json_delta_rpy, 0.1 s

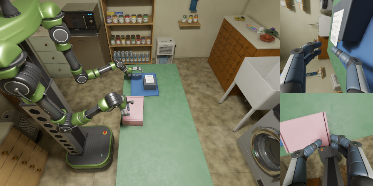R 494 -96 1022, 25 -1 -97, -17 -98 -3, 22, tips 0 -20 146, 12 18 146, -12 19 146. L 601 398 967, 98 2 -21, -21 -1 -98, 25, tips 0 22 146, 12 -21 147, -12 -20 146. Base. Camera 577 -684 1870, 1 67 -74, 100 -2 -1

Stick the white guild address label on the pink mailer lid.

{"right": {"position": {"x": 0.7, "y": -0.5, "z": -8.1}}, "left": {"position": {"x": 0.0, "y": 0.0, "z": -9.0}}}
